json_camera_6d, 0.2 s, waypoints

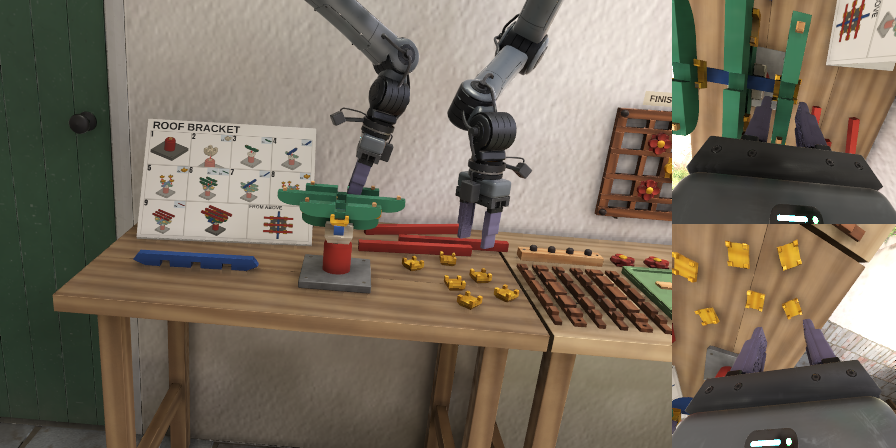R 275 25 1142, -7 95 32, 54 30 -79, 53. L 42 -79 1263, -33 89 31, 5 -31 95, 35. Base. Camera 508, 7 -95 -32
{"right": {"position": [0.275, 0.025, 1.142], "rotation": [0.841, -0.120, 0.527, 0.537, 0.304, -0.787], "gripper": 0.053}, "left": {"position": [0.042, -0.079, 1.263], "rotation": [-0.944, -0.323, -0.061, 0.045, -0.310, 0.950], "gripper": 0.035}, "base": [0.000, 0.000, 0.000]}

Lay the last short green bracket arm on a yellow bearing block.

{"right": {"position": [0.276, 0.025, 1.142], "rotation": [0.840, -0.121, 0.529, 0.538, 0.304, -0.786], "gripper": 0.053}, "left": {"position": [0.042, -0.079, 1.263], "rotation": [-0.944, -0.324, -0.061, 0.045, -0.310, 0.950], "gripper": 0.035}, "base": [0.000, 0.000, 0.000]}
